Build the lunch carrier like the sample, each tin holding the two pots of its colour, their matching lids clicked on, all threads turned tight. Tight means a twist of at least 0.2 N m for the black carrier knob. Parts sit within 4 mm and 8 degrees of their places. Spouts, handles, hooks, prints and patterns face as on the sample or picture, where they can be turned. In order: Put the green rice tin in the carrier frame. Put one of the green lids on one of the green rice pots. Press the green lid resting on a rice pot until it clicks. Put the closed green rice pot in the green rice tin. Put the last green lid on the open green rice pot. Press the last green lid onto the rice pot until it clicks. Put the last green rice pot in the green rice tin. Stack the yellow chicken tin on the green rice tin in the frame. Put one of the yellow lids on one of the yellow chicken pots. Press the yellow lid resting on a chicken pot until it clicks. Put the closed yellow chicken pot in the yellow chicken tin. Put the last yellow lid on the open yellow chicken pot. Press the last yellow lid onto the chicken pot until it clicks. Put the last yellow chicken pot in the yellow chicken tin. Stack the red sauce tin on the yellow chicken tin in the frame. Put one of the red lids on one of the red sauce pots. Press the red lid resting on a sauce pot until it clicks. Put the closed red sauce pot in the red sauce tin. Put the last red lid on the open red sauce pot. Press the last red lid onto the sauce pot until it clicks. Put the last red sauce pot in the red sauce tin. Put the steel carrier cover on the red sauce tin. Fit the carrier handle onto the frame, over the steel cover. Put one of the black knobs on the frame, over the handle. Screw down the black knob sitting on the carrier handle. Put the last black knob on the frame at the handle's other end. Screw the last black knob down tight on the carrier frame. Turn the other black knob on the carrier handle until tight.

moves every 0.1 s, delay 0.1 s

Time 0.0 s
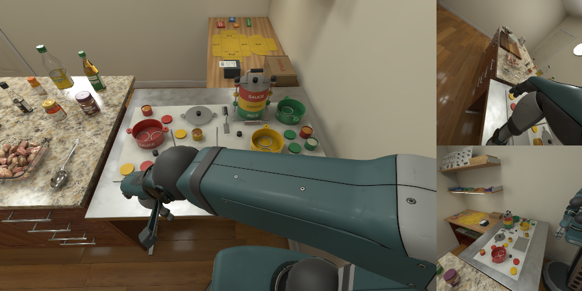C552 R456614292500600499412500548096t515488623i521606624m504606625e557533242 E507551

hold
B500500504
B500500513
B500500526
B500500540
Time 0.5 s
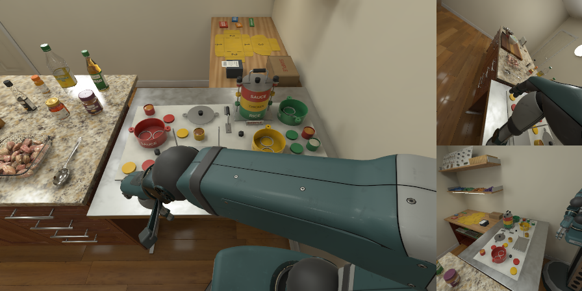C552 R456614292500600499412500548096t515488623i521606624m504606625e557533242 E507551

R500500499 B500500552
B500500563
B500500570
R499500500 B500500576
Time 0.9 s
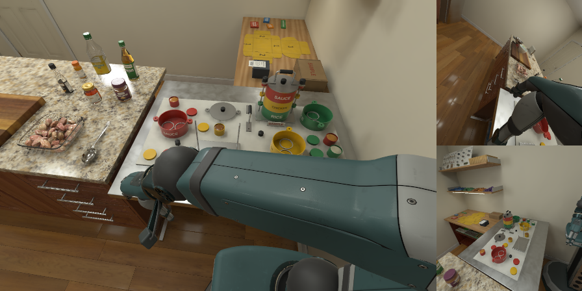C552 R456614292500600499412500548096t515488623i521606624m504606625e557533241 E507551

B500500579
B500500581
B500500579
B500500575
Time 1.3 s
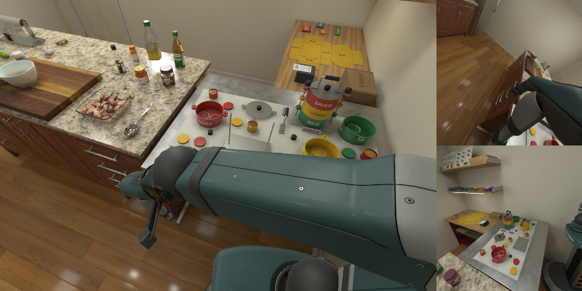C552 R456614292500600499412500548096t515488623i521606624m504606625e557533241 E507551

B500500569
B500500560
B500500550
B500500538
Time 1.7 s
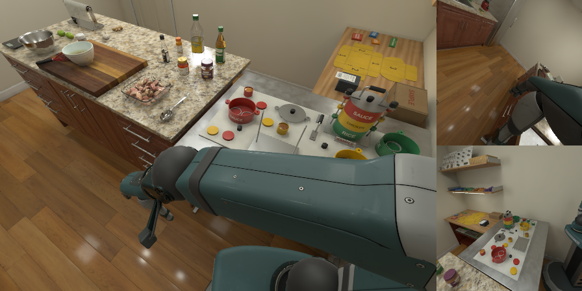C552 R456614292500600499412500548096t515488623i521606624m504606625e557533242 E507551

R501500500 B500500525
hold
B505500495
B514500480
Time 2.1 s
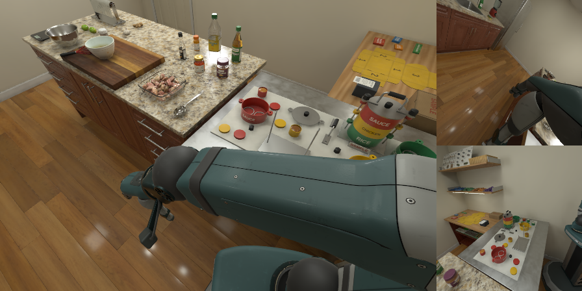C552 R456614292500600500412500548096t515488623i521606624m504606625e557533242 E507551

R500500502 B526499463
R501500504 B536498449
B544498438
B550497431
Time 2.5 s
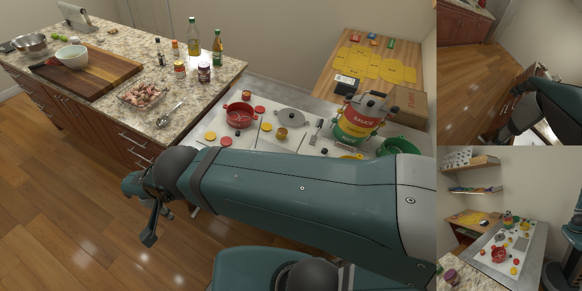C552 R456614292500600500413500548096t515488623i521606624m504606625e557533240 E507551

R501500501 B553496425
B555496423
B553496428
B549497434
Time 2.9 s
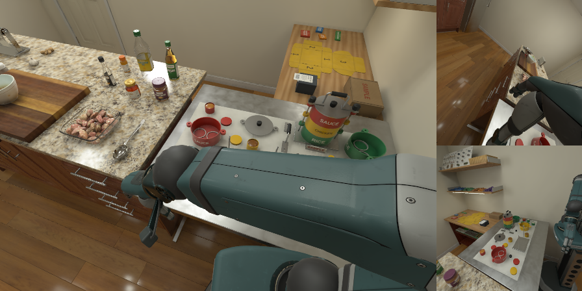C552 R456614292500600500413500549096t515488623i521606624m504606625e557533239 E507551

B541497442
B533498454
R500499498 B523499468
B512499486
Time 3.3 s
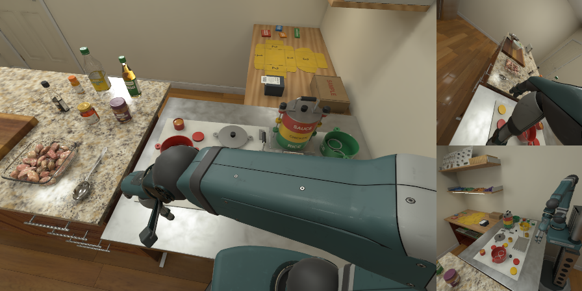C552 R456614292500600499413500548096t515488623i521606624m504606625e557533240 E507551

hold
R500500497
R500500499
hold
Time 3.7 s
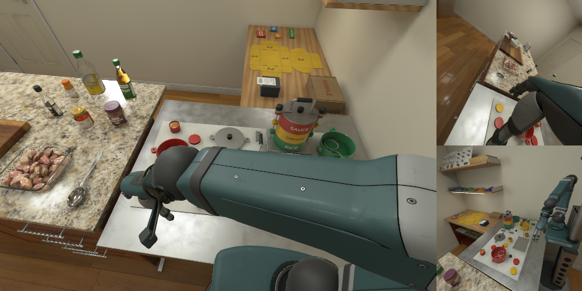C552 R456614292500600500412500548096t515488623i521606624m504606625e557533242 E507551

hold
hold
B500500500
E490509
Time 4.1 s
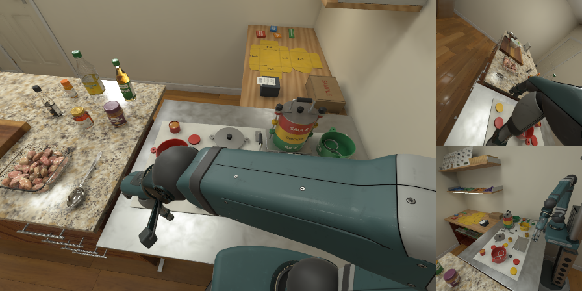C552 R456614292500600500412500548096t515488623i521606624m504606625e557533242 E507551

E471527
E453544
E452546
hold
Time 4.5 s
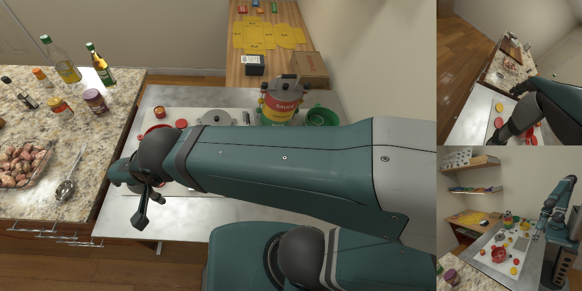C558 R449611289500600499407500538096t515488623i521606624m504606625e555530250 E501557

hold
hold
hold
hold
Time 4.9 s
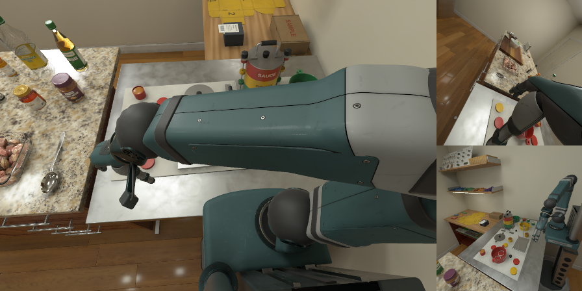C563 R444609286500600499405500530096t515488623i521606624m504606625e553528257 E496562

hold
hold
hold
Ri501500500
Rm501500500
Ri502500500m502500500
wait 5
R508504512499505498500t500509501i500488501m500491500
R515508526497511495500t500511501i500485501m500488500
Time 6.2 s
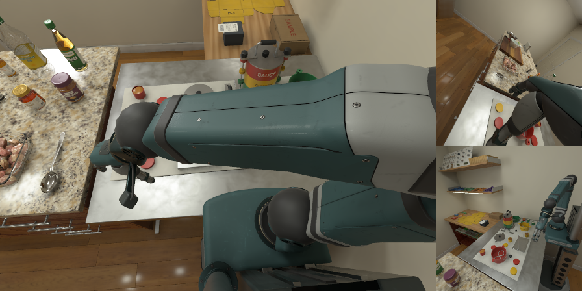C563 R444609286500600499405500530096t515488623i523605624m506606625e553528257 E496562

R520512540495516491500t500514501i501487500m500488500
R522514548493518489500t500512500i501489500m500488500
R525515553493520488500t500512500i500488500m500488500
R528515554493521489500t500512500i500488500m500488500
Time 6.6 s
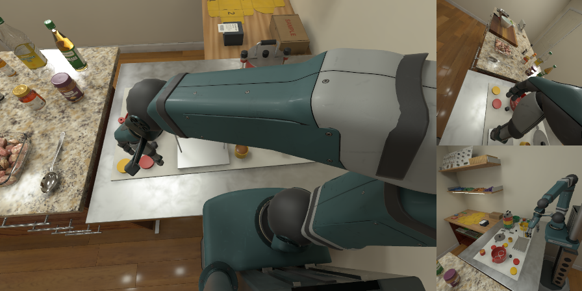C563 R452614301511599490415515550068t515505624i524586625m506590625e548528256 E496562

R533514552493521491500t500511500i500488500m500488500
R537514550494521493500t500510500i500488500m501488500
R542513548494522494500t500509500i500488500m501488500
R545513546495522496500t500509500i500494500m500488500
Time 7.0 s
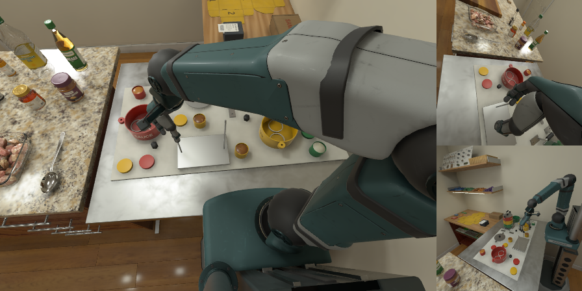C563 R465620320517595475436530571039t515518625i524571626m506574625e539527260 E496562

R547513544495522497500t500510500i500496500m500494500
R549513542496523498500t500504500i500498500m500496500
R551512540496523499500t500504500
R552511537497523499500t500505499i499496499m500496499
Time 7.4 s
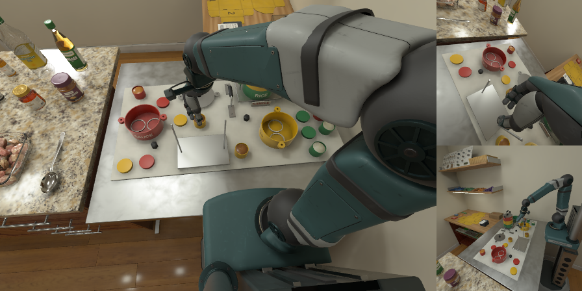C563 R483625336511592463463538585023t515527625i524565626m507566626e535527265 E496562

R553511535498523500500t500501500i500499500m500499500
R554511535499523500500t500501500i500501500
R555512534499523501500
R555512532499522501500i500501500
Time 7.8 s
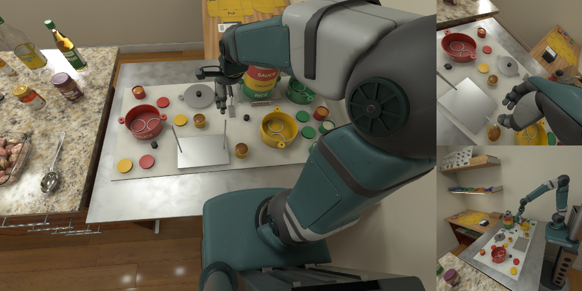C563 R503630349498591459491541591019t515529624i524564625m507564625e534527270 E496562

R555512530500522501500
R556511530500522501500
R556511529501521501500
R556512529501521501500
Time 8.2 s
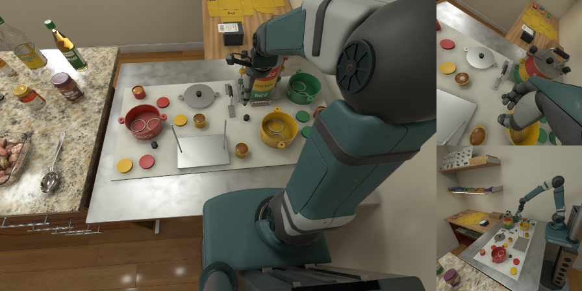C563 R523634361483590460519542589020t515529624i524564625m507564625e535529279 E496562

R555512528501520501500
R555512528501520501500
R555512527502519501500
R555512527502518501500
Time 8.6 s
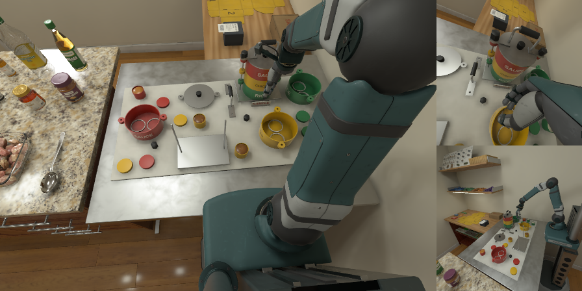C563 R544639373471590468543542580020t515529624i524564625m507564625e540532289 E496562

R554512527502518501500
R554513527502517501500
R553514527502517501500
R552514527502516501500
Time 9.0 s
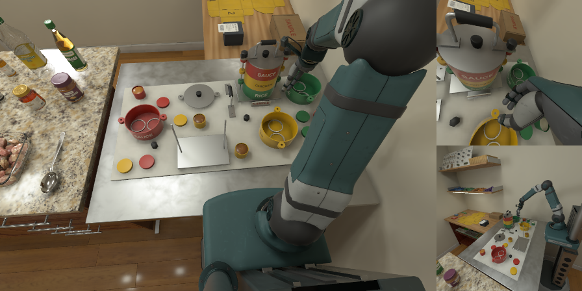C563 R565644384463590478560542568020t515529624i524564625m507564625e547537300 E496562

R552514528502516501500
R551514528502515501500
R550515529501515501500
R550516530501514502500
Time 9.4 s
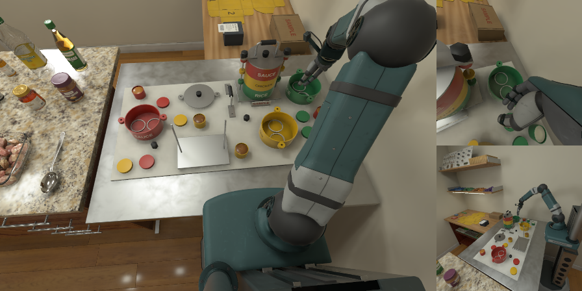C563 R585650396457589488573542554020t515529624i524564625m507564625e557546311 E496562

R549517530501514502500
R548517531501514502500
R546518532501514502500
R543519532500513502500
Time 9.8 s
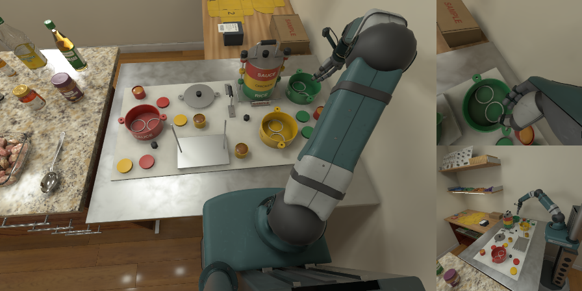C563 R604656408453588497581545538020t515529624i524564625m507564625e568560322 E496562

R534519527500511502500
R524516520499509502500
R512509510
R504503504500502500500
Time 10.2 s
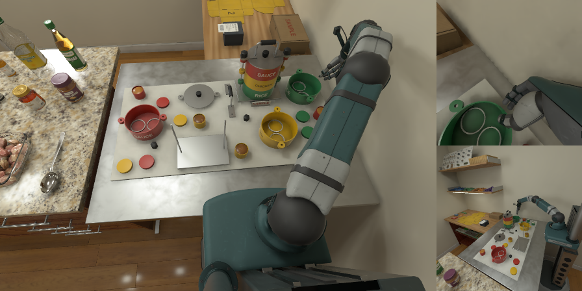C563 R617663418449586503584548526020t515529624i524564625m507564625e576581330 E496562

hold
R500500500
hold
hold
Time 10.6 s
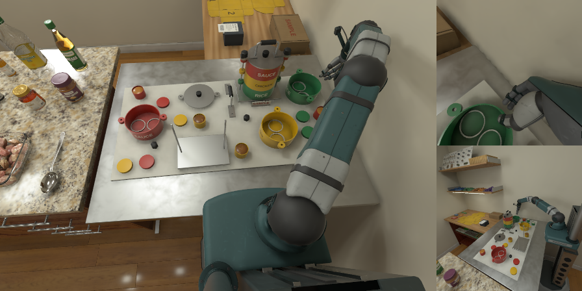C563 R617664419450586503584548525020t515529624i524564625m507564625e577584331 E496562

hold
R498509501
R497518502
R497524502500500500500
R499523501
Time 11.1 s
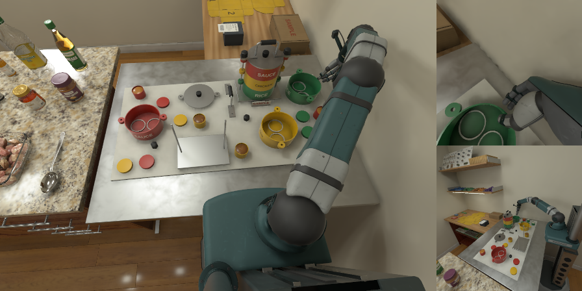C563 R616668419449586503584548525020t515529624i524564625m507564625e577586332 E496562

R500519500
R500513500t500505500i500495500m500495500
R500507500
R500503500t500505500i500495500m500494500
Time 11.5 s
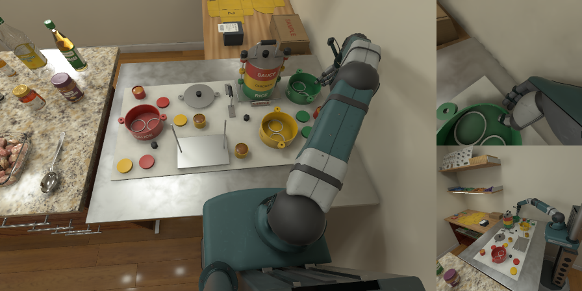C563 R616676419450586503584548525015t515532625i524562625m507562626e577590333 E496562

R500501500t500505500i500495500m500494500
Rt500505500i500495500m500494500
Rt500505500i500494500m500494500
Rt500499500i500494500m500499500
